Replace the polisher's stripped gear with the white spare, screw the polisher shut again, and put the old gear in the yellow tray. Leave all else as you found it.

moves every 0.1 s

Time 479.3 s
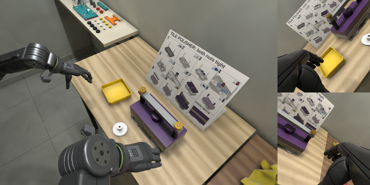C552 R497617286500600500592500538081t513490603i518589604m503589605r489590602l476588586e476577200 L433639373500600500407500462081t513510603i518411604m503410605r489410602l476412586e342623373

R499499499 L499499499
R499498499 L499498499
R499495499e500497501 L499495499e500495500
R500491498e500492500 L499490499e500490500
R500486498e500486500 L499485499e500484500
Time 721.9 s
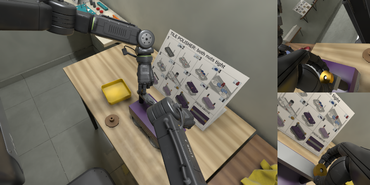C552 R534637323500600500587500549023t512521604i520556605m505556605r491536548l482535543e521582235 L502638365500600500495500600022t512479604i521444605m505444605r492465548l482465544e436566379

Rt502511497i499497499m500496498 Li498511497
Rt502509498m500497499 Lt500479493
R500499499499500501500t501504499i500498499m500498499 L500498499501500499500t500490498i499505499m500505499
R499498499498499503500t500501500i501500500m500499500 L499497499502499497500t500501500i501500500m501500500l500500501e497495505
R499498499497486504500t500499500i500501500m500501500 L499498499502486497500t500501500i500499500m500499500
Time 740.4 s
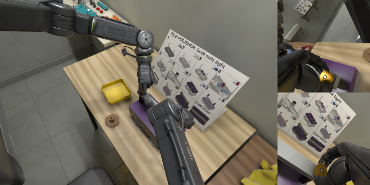C552 R533638323500600500587500550024t512521604i520557605m505557605r492535548l482535544e520583234 L502638365500600500494500600022t513478604i520444605m505443605r492465548l482466543e435567378

Rt504526491i498487496m500489496
Rt504524492i499488496m500490496r499501499l500500499 Lt499476491m499512495r500499499l500499499
Rt503518495i499490497m500492497 L500498498t499479493i498511497m499510497
R500499499499500501500t502510498i499495499m500496499r500500499 Lt499487496i499506498m500506498
R499498500498500503500t500502500i499499500m500499500r501499501l500500501 L500497498501500499500t500498500i500501500m501501500l500501501
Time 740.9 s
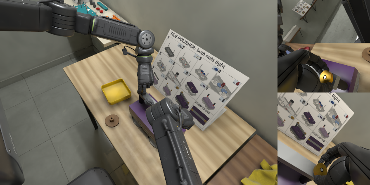C552 R533638322500600500588500548023t512522604i520557605m506557605r491536548l482535543e519584235 L502638365500600500495500600022t512478604i521444605m505443605r492464547l482465542e436567378

R499498500497492504500t500499500i499501500m500501500 L499497498501491498500t500501500i500499500m501499500r500501501e491496508
R499498500498472503500t500499500i499502500m500501500 L499498499501471498500t500501500i500498500m500498500
R499499499500452503500t500499500i500502500m500502500e522474481 L498498499500451499500t500501500i500498500m500498500
R499499498501438502500t500498500i500503500m500502500 L498499500499437499500t500501500i500498500m500497500
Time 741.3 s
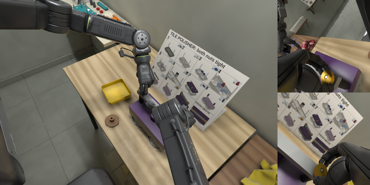C552 R533638323497600497574505567027t512519605i520559606m505559606r492535549l482535545e522580233 L502638365501600502472498596027t512481604i521441605m505441605r492465548l482466543e429566382

R499499498502433502500t500495500i500505500m500505500r500500502l500500501 L497499499499431499500t500505500i499495500m500496500r500500502l501500501
R499498498503434503500r500498502 L498499499498431498500r500500503l500500503
R501497499504437503500t500497500r500498503l501498503 L498498497498434497500t500503500l500501502e464503506
R504497499504439503500r499499504l501498504 L499498496497435496500m500499500r500501505l500501505
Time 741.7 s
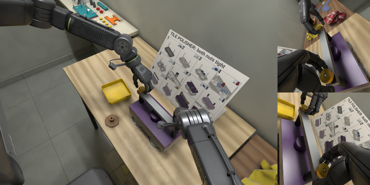C552 R532638322496600495511506599036t512515605i520564606m505564606r492533551l482534546e531569230 L501638366499600503415497553035t512485604i520436605m505437605r492466550l482466546e416565387

R505497500504438502500r499501504l500499503 L500498496498435496500
R503496501505436502500 L501497498499432496500r500500504
R500496502505432503500r500500501l500500501 L502496500500429496500r500500502
R498496502505430504500r500500501 L501496502501426496500
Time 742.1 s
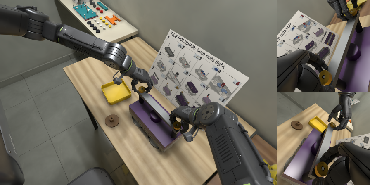C552 R534638322499600495446503584037t512515605i520564606m505564606r492534555l482533549e532566239 L501638364499600500401499485036t512485604i520436605m505437605r492466555l482467550e408576382

R497497501504430505500e488500567 L500497502501427496500e516543460
R497497501503446504500 L499498502501442497500
R497497501502467503500
R498497500 L498499500502483499500
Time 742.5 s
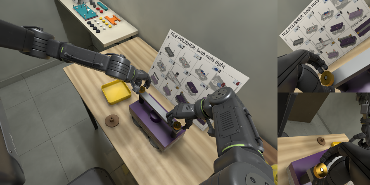C552 R534638323497600498407498537037t512515605i520564606m505564606r492534555l482533550e529566255 L502637365502600500430501428036t512485604i520436605m505437605r492466555l482467550e412587372

hold
hold
hold
R500500499501500498500t500503500i500497500m500498500 L501500499499500501500t500499500i500501500m500501500
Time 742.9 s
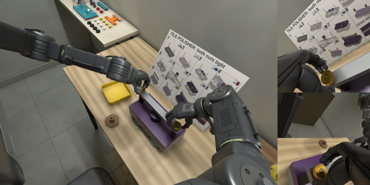C552 R533637322496600498406497533037t512515605i520564606m505564606r492534555l482533550e529566257 L502637365502600501434502425036t512485604i520436605m505437605r492466555l482467550e413588370

R500501499502501496500t500506500i500494500m500494500 L502501500t500495500i500505500m500505500
R499501499502500496500 L501501500499500502500
R499500498502503497500t500503500i500498500m500497500 L500500499499503501500t500496500i500505500m500505500
R499500498501521499500t501514497i500493498m500494498r500500499 L499500499500522501500t501500500i500499500m499500500
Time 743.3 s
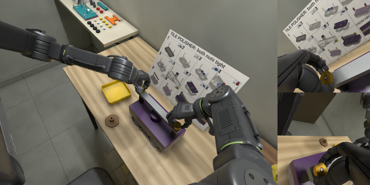C552 R534638323500600500406500533027t512519605i520559606m505559606r492534555l482533550e530566255 L502638365500600500434500425028t512481604i520441605m505441605r492466555l482467550e413587370

R499499499500542499500t503527491i499486496m499488495r500500497l501500498e509499460 L499500499500543500500t501487497i499505499m500505498r500500499
R499499499500558500500t504534485i498482494m499483493 L499500499500560500500t504468487i498515495m499515493r500500498l501499498
R499499499501566500500t504529488i498484495m499486494 L498499499500568500500t506454473i497524491m499523489r500500497
R499499499502566500500t504526489r500500498l501500498 L499498500499568499500t506455471i497523490m499524488
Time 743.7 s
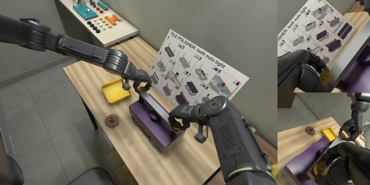C552 R534638322502600498434503575021t512523604i521557605m504557605r492534553l483533548e532566241 L502638364499600501405499469021t514477603i520444604m505442604r492466553l482467548e409580379

R498499499502564501500t504521493i498487497m500490497r500500498 L499498500499565499500i497524490m499525488r500500498l500500498
R497498499503561501500t503515495i497490498m501493498r500500498l500500498 L499498502499562499500t506460477i499521492m496523490r500500498
R497498500503560501500t502511497i497492498m501495499r500500498l500500498 L500498504499561499500t503466484i502518494m498519492r500500498l500500498
R497499500503561500500t501506499i498494499m501496499r500500498 L501498504499563499500t500474489i500512496m501515494r500500498l500500498
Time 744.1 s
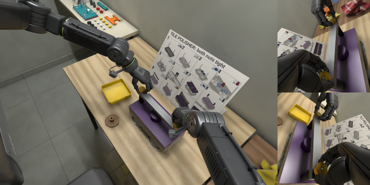C552 R533638322500600497496503600022t512523604i520558606m505558605r492534551l482533545e533565231 L501639364498600501408498538018t517475603i520446604m503443605r492466551l482466546e413568386

R498499500503565499500t502504499i499495499m500497499r500501498l500501499 L502497503499566498500t496483494i499506498m502511496r500500498
R500498501503569499500t504503499i499496499m500497499 L502497501498570498500t492491497i498503499m502507498r499500498l500499498
R501498501502572498500t504503500r500502500l500501500 L501497500498573498500t490495499i498502500m501505499e559500479
R501498500502565498500t503506499i499494498m500494498r500501501 L501497500497565499500t491497499i499501500m501504499r500499499
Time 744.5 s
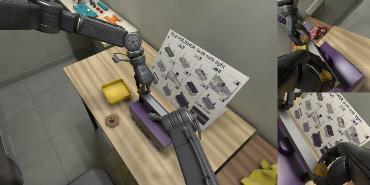C552 R533638322499600499562502579024t512521604i520558605m505559605r492535549l482534544e525578230 L501638365499600502456498590021t516477604i520444605m505442605r492467549l482466544e426568383

R501498499501546498500t503513497i499492498m500492498 L502497499498545499500r500499499l500499499e545492483
Rt503521494i498489497m500490497r500500499 Lt495494498m500506498
Rt503520494l500501499 Lt496489497i499503499m500507498r500499499
Rt502518495i498491498m500493498r500501498 L500498498500504500500t498480494i499507498m499510496r500498500
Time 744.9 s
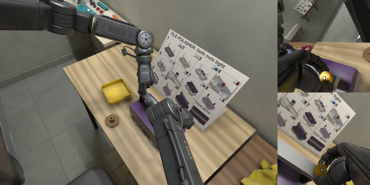C552 R533638323500600500587500549023t513521605i520556605m505556605r492535549l482534544e519584235 L502638365501600500493500600023t513479604i520444605m505443605r492466548l482465543e436566379

Rt502515496i499493498m500495498l500501499 Lt499472489i498511496m499514494
Rt501511497i499495498m500496498
Rt501509498i499496499m501497499r499500499l500500499 Lt500473490i499510497r500500499
Rt500507498i499497499m501498499 Lt500476492i499509498m500514495
R500499499500500501500t500503500i500498500m500499500r499500500l501500500 L501497497501500499500t499488497i499504499m500507498
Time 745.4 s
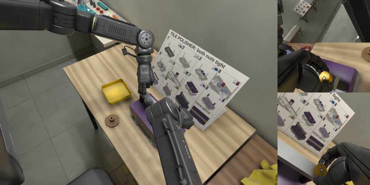C552 R533638323500600500588500548024t513520605i520557605m505557605r491536547l482535543e519584235 L502638366501600500495500600021t513478604i520446604m505443605r492464547l482465543e436566379

R499498499498499503500t500501500i500499500m499500500r501500500l500500501 L501497498503500497500t500500499i499500500m500499500r500500501
R499498499498486504500t500499500i500501500m499501500 L501497499503486496500t500501500i499499500
R499499499498466503500i500502500m500502500e517481487 L501498500502464497500t499501500i500498500m500498500
R499499499500447503500t500498500i500502500m500502500 L499499500499445498500t499501500i500498500m500498500
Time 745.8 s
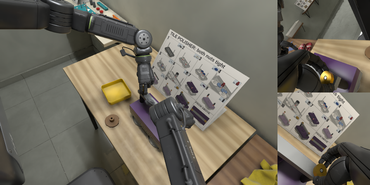C552 R533638323497600497581504559027t513519605i520558605m505558605r492536547l481535544e521582234 L503638366503600503482497598026t514481604i520443605m505441605r492464548l482465543e432566381

R498499498502436502500t500497500i500503500m500503500 L499499500498433498500t499502500i500497500m500497500
R498499498503434503500t500496500i500505500m500504500r500498502l501499502 L498498500497431497500t500503500i500497500m500496500e455492518
R500498498503436503500r500498505l500499503 L498498498497433496500i500498499e462495512
R502498499504439502500m501502500r499500504l501498504 L499498496496437495500e464513500
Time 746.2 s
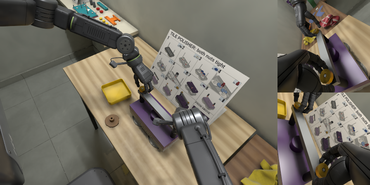C552 R532638322497600495524506597035t513515605i520563605m505563606r492534550l482534545e529571230 L502638366501600505422498562033t513483604i520438605m505437605r492464548l482465543e417564387

R504497500504440502500r499500503l500499503 L500498495496437495500i499501499e466533487
R504497500504439502500l501499502 L500497496496435495500
R502496501504435503500r500500502 L500497500498431495500t500501500i500500501r500502502l500502502
R499496502504432504500r500500502l500500502 L501496502499428495500i500499501r500502503l500501502
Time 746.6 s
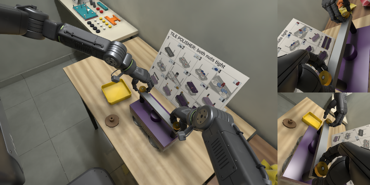C552 R534638322498600494459504591036t513515605i520564605m506563606r492534553l482533548e533565236 L502638365501600502400501500034t513484604i519439604m505437605r492465548l482465543e408575382

R497497502505430504500 L501497503499425495500i500498501r500502503l500502505
R497497501504432505500r500500502e487499565 L500497503500428496500r500500505l500501503e518542455
R497497500503450504500 L499498502500446497500l500500501
L498499500501468498500l501500501
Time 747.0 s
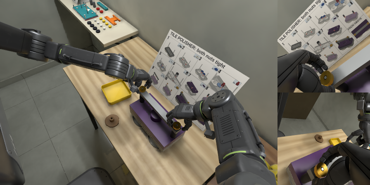C552 R533638322497600497410499543036t513515605i520564605m506563606r492534555l482533550e530567253 L503638366504600501426503432035t513485604i519437605m505437605r492466554l482467547e410589370

R498497500501487501500 Lr500500502l501501502
R498498499500495500500
L498499499
Ll500500501
